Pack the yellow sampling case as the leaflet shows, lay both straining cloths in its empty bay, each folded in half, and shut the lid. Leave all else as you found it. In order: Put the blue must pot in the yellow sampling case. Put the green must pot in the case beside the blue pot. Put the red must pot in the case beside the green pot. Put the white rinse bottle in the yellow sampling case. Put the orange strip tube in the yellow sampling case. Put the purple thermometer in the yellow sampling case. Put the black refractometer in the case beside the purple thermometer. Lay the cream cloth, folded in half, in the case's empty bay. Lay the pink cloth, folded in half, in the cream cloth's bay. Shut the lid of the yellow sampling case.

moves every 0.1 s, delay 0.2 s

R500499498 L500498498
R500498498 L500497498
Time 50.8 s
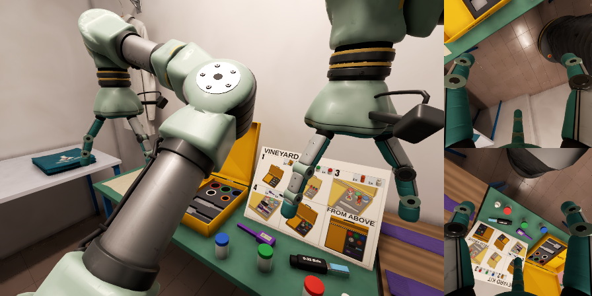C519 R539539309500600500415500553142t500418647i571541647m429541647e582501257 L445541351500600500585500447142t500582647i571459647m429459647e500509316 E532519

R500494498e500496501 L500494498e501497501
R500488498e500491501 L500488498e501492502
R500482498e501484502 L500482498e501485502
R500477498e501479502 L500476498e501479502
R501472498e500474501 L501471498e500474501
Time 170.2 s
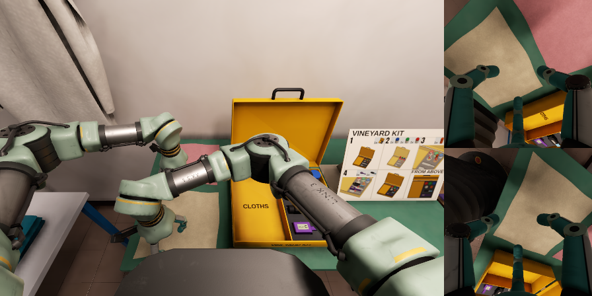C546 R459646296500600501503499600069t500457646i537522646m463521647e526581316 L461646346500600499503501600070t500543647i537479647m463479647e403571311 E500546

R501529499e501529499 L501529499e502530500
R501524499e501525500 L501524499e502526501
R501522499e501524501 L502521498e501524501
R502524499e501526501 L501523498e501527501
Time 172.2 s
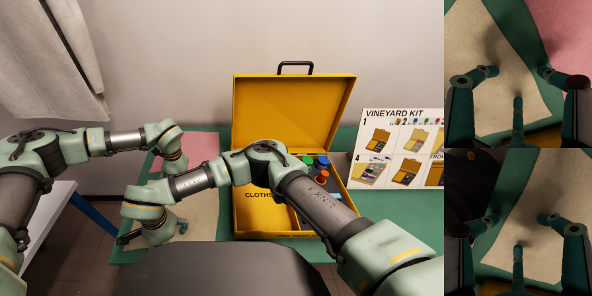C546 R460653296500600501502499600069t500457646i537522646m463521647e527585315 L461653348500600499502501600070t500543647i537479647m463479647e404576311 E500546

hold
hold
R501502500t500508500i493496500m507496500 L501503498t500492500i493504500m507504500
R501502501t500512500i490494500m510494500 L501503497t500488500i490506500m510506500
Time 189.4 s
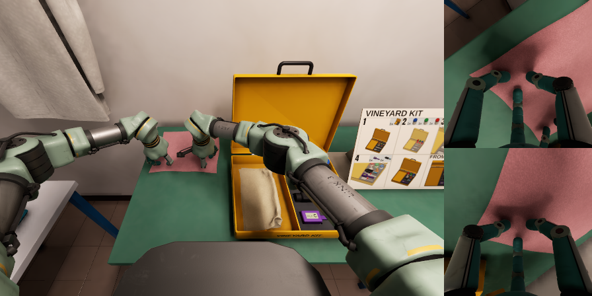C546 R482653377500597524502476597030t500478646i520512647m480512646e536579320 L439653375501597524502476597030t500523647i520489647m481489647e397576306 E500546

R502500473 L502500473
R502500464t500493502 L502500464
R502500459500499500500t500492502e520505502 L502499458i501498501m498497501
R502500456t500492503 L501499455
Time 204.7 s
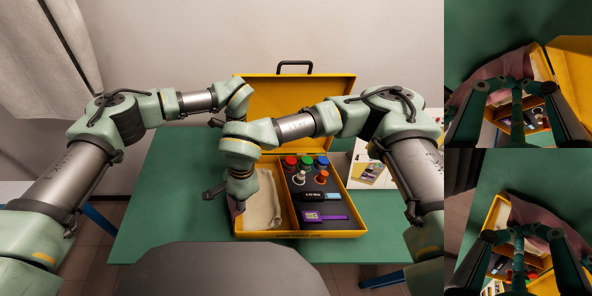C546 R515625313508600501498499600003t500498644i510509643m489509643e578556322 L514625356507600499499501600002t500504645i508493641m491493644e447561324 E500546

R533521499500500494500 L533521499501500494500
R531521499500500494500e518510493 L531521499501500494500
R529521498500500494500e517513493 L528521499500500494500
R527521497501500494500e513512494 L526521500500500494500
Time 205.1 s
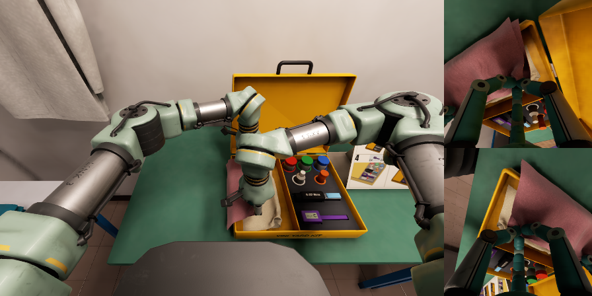C546 R527632313514599501498499600003t500498644i510509643m489509643e586557319 L526633356513599499499501600002t500504645i508493641m491493644e456568322 E500546

R525521498501500494500 L525521500500500494500
R523522497501500494500 L523522500501500494500
R520521498500500495500 L520520500501500494500
R518519498500500496500 L517519500501500495500
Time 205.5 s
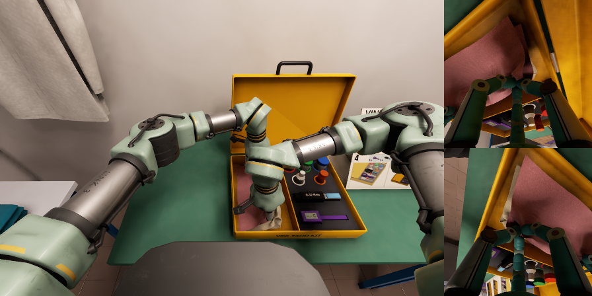C546 R536640313520598501498499600003t500498644i510509643m489509643e590561317 L536640357520598498499502600002t500504645i508493641m491493644e464574320 E500546

R514516498500500497500 L513516500
R511513497500500497500 L510513500500500497500
L506507500
hold
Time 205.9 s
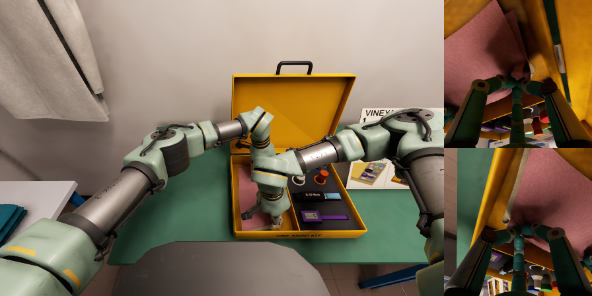C546 R543647313525597501498499600003t500498644i510509643m489509643e593564316 L542647357524597499499501600002t500504645i508493641m491493644e469579318 E500546

R500500499
hold
hold
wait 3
R497498499 L497498498
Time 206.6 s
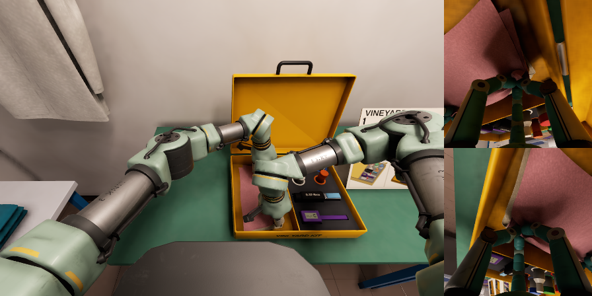C546 R544648313526597501498499600003t500498644i510509643m489509643e593565315 L543649358526597499499502600002t500504645i508493641m491493644e471581317 E500546

hold
hold
hold
hold
hold
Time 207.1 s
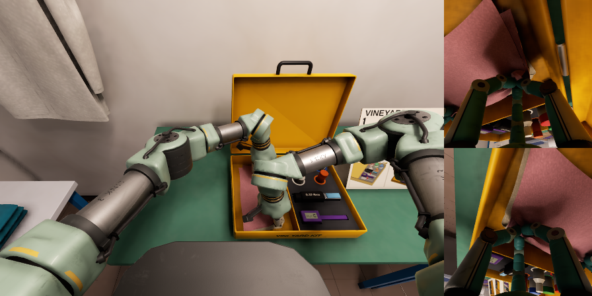C546 R543648313526597501498499600003t500498644i510509643m489509643e593565316 L543648358526597499499501600002t500504645i508493641m491493644e471581317 E500546

R499499500 L499498498
Rt500513491i484487489m515489490 L499498497t500485490i489509492m520513486
R500498500t500496498i496494497m504495497 Lt500501497i500503499m505505495
R500497500t500481502i508502502m492502502 L500497497t500517501i511496504m491496501
R502496501t500479502i512505503m490505503 L502496496t500520502i514494505m487494502
R504495502t500480503i513507504m489507505 L504494496t500519502i513493505m486492503
R506491501t500491501i507504502 L506491496t500509501i507496502m492495502
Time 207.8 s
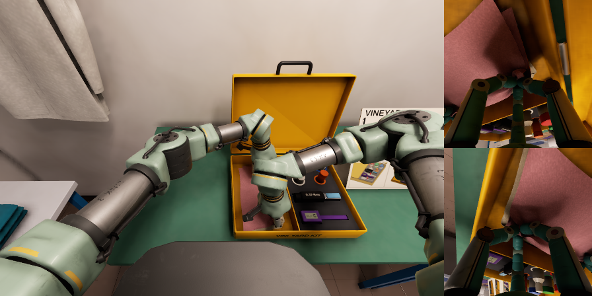C546 R544648313526597501498499600006t500492644i511506643m488506642e593565316 L543648357526597499499501600005t500509644i510494642m490495643e470581317 E500546

R507487500t500498501m498501501 L506486497t500502500i502499501m497498501
R504478499500500501500t500501500 L503478498500500501500
R500470498500500502500 L500469498500500503500
R494460495500500505500 L493460496500500506500
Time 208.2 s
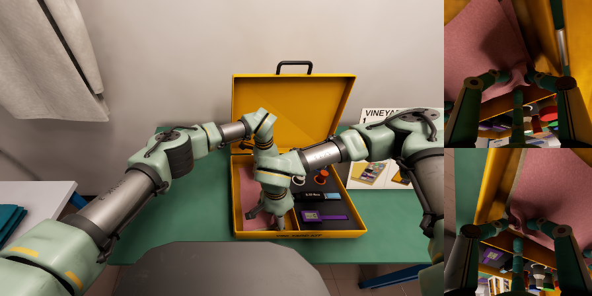C546 R545646314526597501498499600035t500474646i522513646m478513647e595563315 L545646356526597499499501600036t500526646i522487646m478487646e472580317 E500546

R489456493500500508500 L489456494500500508500
R490466493 L489465494500500507500
R494480495500500504500
hold
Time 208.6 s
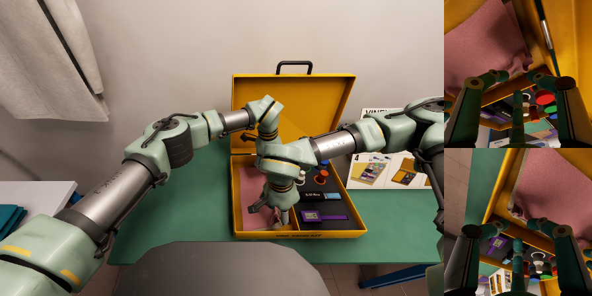C546 R544635313521598501498499600034t500475646i522513646m478513647e598556313 L544635356521598499499501600035t500526646i522487647m478487647e472571319 E500546

hold
hold
hold
B496500500
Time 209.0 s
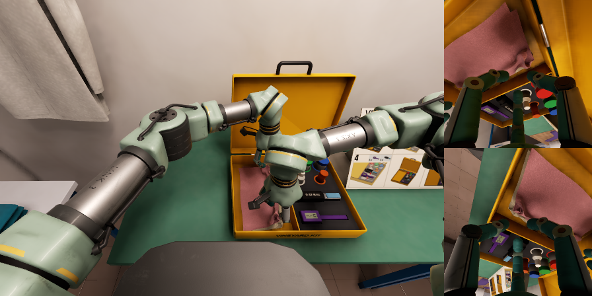C546 R543630312518598501498499600034t500475646i522513646m478512647e600554313 L542630355517599499499502600035t500526646i522487647m478487647e472567320 E500546

B484500500
B468500500
B455499500
B450499500
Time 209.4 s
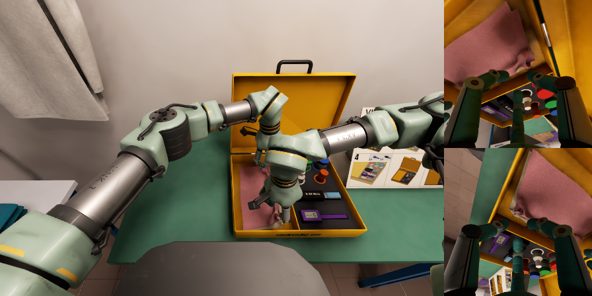C547 R543631311518598501498500600034t500475646i522513646m478513647e600553310 L542631354517599498499502600035t500526646i522487647m478487647e471567317 E500546

B454499500
B465500500
B482500500
R498503509
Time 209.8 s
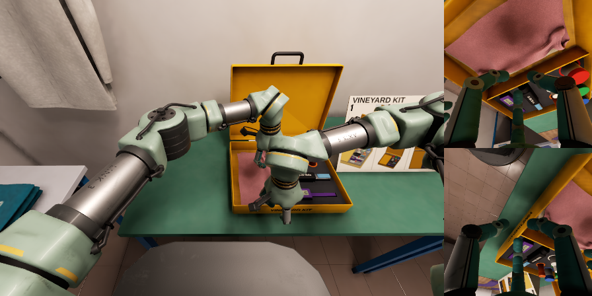C546 R543630312518598502498498600034t500475646i522513646m478512647e600554315 L542629355517599500499501600035t500526646i522487647m478487647e471567322 E500546

hold
hold
hold
hold
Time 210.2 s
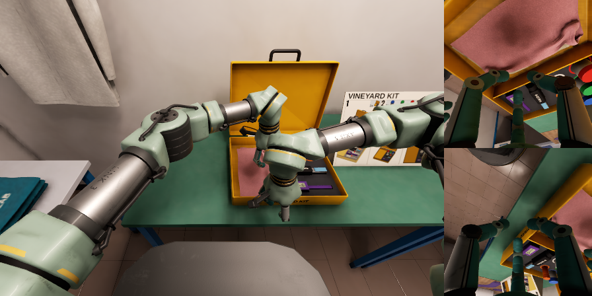C546 R543631313518598501498499600034t500475646i522513646m478512647e600554313 L542631356517599498499502600035t500526646i522487647m478487647e472568319 E500546

hold
hold
hold
hold
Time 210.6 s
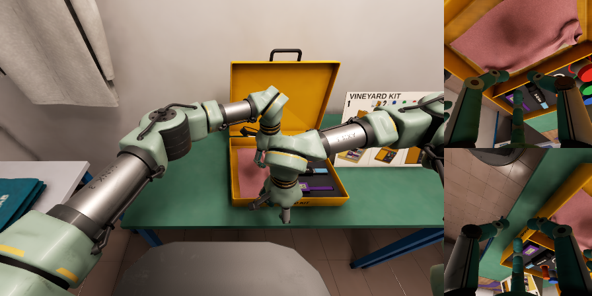C546 R543630312518598502498499600034t500475646i522513646m478512647e600554313 L542630355517599499499501600035t500526646i522487647m478487647e471567320 E500546

hold
hold
hold
R501489507501506502500 L486496494500500501500
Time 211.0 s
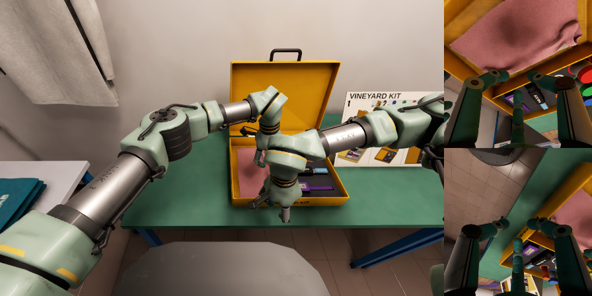C546 R543630312518598501498499600034t500475646i522513646m478512647e600554312 L542631355517599498499502600035t500526646i522487647m478487647e472567319 E500546

R503479518501512505500 L472494492
R506467530502520509500 L455490489500500503500
R507459538502524512500 L444488485500500503500
R508453542503527513500 L437486483500500504500
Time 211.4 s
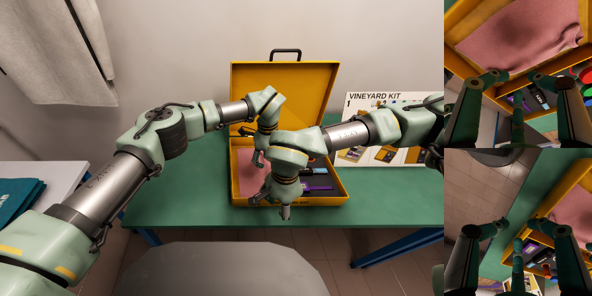C546 R543628314516599501504498600034t500475646i522513646m478512647e601552312 L539630354516599499499502600035t500526646i522487647m478487647e467567321 E500546

R509451543503529513500 L434486481500500504500
R509451544503529513500 L434486481500500504500
R509451544503529513500 L434486481500500504500
R509451544503529513500 L435486482500500505500
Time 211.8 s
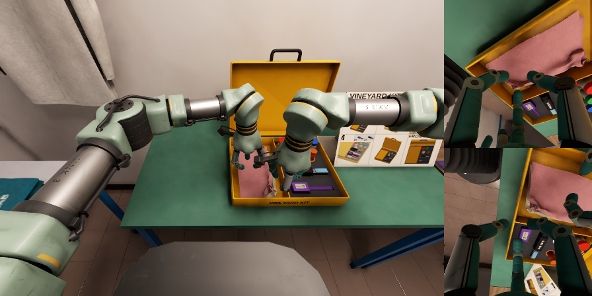C546 R546614327502600501533499595034t500475646i522513646m478512647e610548305 L520626350513599499499501600035t500526646i522487647m478487647e447564323 E500546

R509451543503529514500 L435486482500500505500
R509452543503529514500 L434486482500500505500
R509451543503530513500 L434486482500500504500
R508451543503530513500 L434486482500500504500
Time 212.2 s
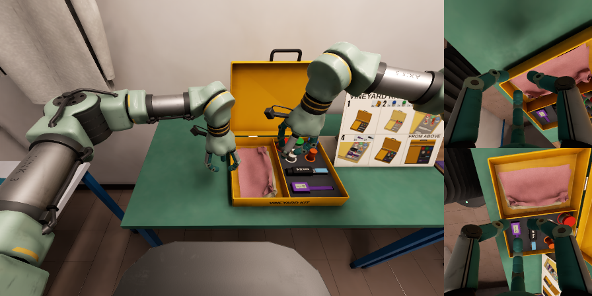C546 R548598343488599505562503578034t500475646i522513646m478512647e615544301 L499622344508600500498500600035t500526646i522487647m478487647e427559322 E500546

R507452543503529513500 L436486483500500504500
R507453544504529513500 L443488484500500504500
R508454545505529512500 L453490487
R507459548507530511500 L470494491499500502500
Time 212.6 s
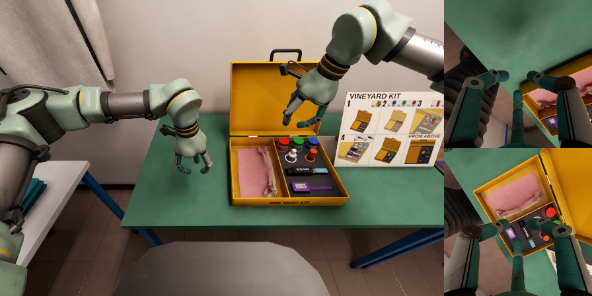C546 R551583358476596514583513553034t500475646i522513646m478512647e615541301 L477618338503600501498499600035t500526646i522487647m478487647e408554315 E500546

R506464552509530509500
R504470555511530507500
R503474558512530505500 L499498499500500501500
R502477559513530504500
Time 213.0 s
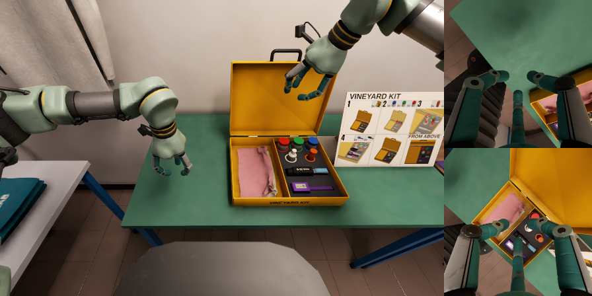C546 R554569375471591530594522524034t500475646i522513646m478512647e611537303 L465615335501600500498500600035t500526646i522487647m478487647e399552310 E500546

R501478559513530503500
R501478559514530503500
R501479558513529502500
R501481551512526502500
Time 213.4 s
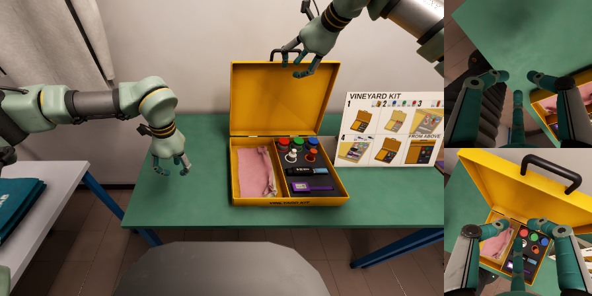C546 R555561395480584550596527494034t500475646i522513646m478512647e602535309 L465615335500600500498500600035t500526646i522487647m478487647e399551310 E500546

R500485542510522501500
R500490526507514501500
R500494512
R501496502502503500500
